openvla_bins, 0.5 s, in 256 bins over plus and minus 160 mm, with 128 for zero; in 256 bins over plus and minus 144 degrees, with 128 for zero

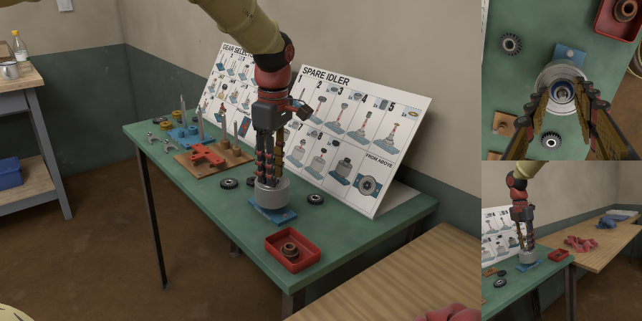R 75 28 883, 4 89 46, -60 39 -70, 36. Camera 548, -3 -88 -47

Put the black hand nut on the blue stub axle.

126 107 118 128 127 127 70
